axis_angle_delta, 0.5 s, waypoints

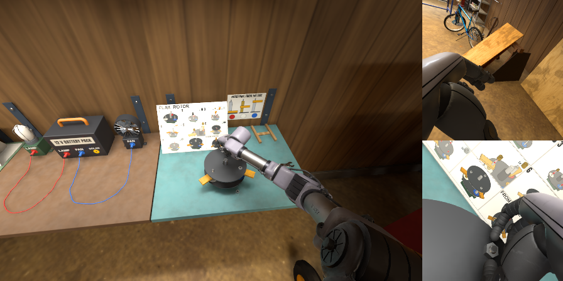R 485 -654 122, -1 0 -100, 87 -49 -1, 13, tips 15 26 108, 23 66 109, 5 43 73, -11 40 65, -27 38 58. L 538 459 521, 71 41 -57, 50 -87 0, 96, tips 15 12 123, 26 -105 124, 5 -106 125, -16 -106 122, -40 -102 103. Base. Head -58 45. Camera 203 -69 854, 37 -60 -71, -85 -53 0

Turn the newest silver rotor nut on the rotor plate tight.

right position: 0.4 0.0 0.2; rotation: 0.01 -0.02 1.00 37.3; gripper: 1.3; thumb: 0.0 0.0 0.0; index: 0.0 0.0 0.0; middle: 0.0 0.0 0.1; ring: 0.0 0.0 0.0; little: 0.0 0.0 0.0
left position: 0.0 0.0 0.1; rotation: 0.70 -0.35 0.63 0.1; thumb: 0.0 0.0 0.0; index: 0.0 0.0 0.0; middle: 0.0 0.0 0.0
base: 0.0 0.0 0.0
